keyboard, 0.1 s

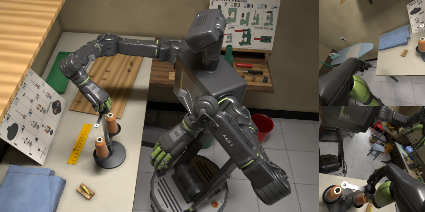R -216 953 817, -1 100 0, 88 1 -47, 23, tips 15 26 124, 24 63 125, 6 65 126, -10 40 61, -21 40 55. L 49 864 546, 0 100 1, 89 0 45, 96, tips 15 12 123, 21 -106 124, 4 -106 125, -13 -107 122, -28 -104 102. Base. Camera 1311, 2 75 66, 100 -2 0

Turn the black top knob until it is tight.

R> a1 w1 e12 x15 thumb 0 2 -1 ring 0 0 -1 little 0 1 -1 L> w1
